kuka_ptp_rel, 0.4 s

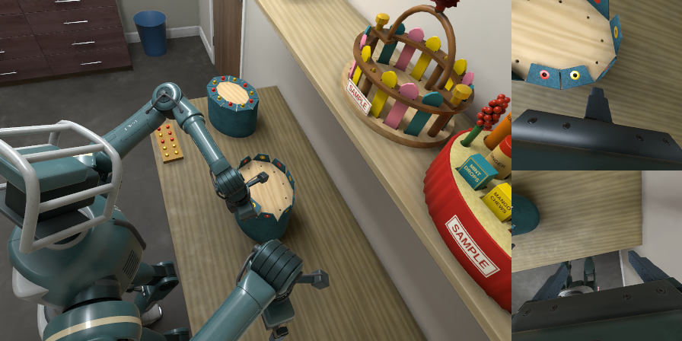R joints -14 140 38 92 -41 100 -151, 384 -288 413, 0 0 -100, 0 -100 0, 110. L joints 117 19 -107 101 -86 74 -99, 481 29 203, 34 0 -94, 0 -100 0, 0. Torso joints 346. Base. Camera 263 -437 1080, 26 56 -79, 94 -33 7

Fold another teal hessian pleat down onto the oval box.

R: PTP_REL {A1 0.12, A2 0.03, A3 0.04, A4 0.11, A5 0.05, A6 0.02, A7 0.11}
L: PTP_REL {A1 -3.32, A2 -1.58, A3 -0.21, A4 -10.76, A5 -0.28, A6 -0.40, A7 -8.67}
